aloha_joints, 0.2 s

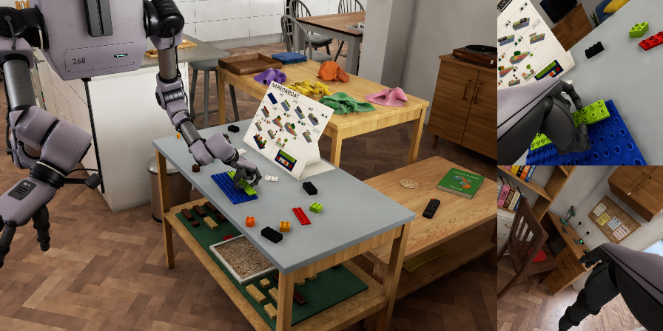R joints 42 5 84 139 93 -141, 663 -347 341, 5 -29 -96, 52 -81 27, 96, tips 15 -12 123, 26 105 124, 5 106 125, -16 106 122, -40 102 103. L joints -30 10 101 -29 -77 106, 201 431 17, 0 0 -100, 5 -100 0, 15, tips 16 -25 108, 23 -66 109, 5 -44 64, -12 -43 57, -28 -40 52. Torso joints 615. Base. Camera 1435 -353 869, -75 48 -46, 54 84 1
[-0.530, 0.172, 1.757, -0.505, -1.340, 1.848, 0.15, 0.016, -0.025, 0.108, 0.023, -0.066, 0.109, 0.005, -0.044, 0.064, -0.012, -0.043, 0.057, -0.028, -0.040, 0.052, 0.725, 0.087, 1.469, 2.428, 1.627, -2.462, 1.00, 0.015, -0.012, 0.123, 0.026, 0.105, 0.124, 0.005, 0.106, 0.125, -0.016, 0.106, 0.122, -0.040, 0.102, 0.103, 0.615, 0.000, 0.000, 0.000]

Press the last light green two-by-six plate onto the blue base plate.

[-0.532, 0.169, 1.745, -0.511, -1.324, 1.849, 0.00, 0.016, -0.028, 0.107, 0.023, -0.062, 0.108, 0.005, -0.044, 0.064, -0.012, -0.043, 0.057, -0.027, -0.039, 0.052, 0.726, 0.087, 1.469, 2.428, 1.627, -2.462, 1.00, 0.015, -0.012, 0.123, 0.026, 0.105, 0.124, 0.005, 0.106, 0.125, -0.016, 0.106, 0.122, -0.040, 0.102, 0.103, 0.615, 0.000, 0.000, 0.000]
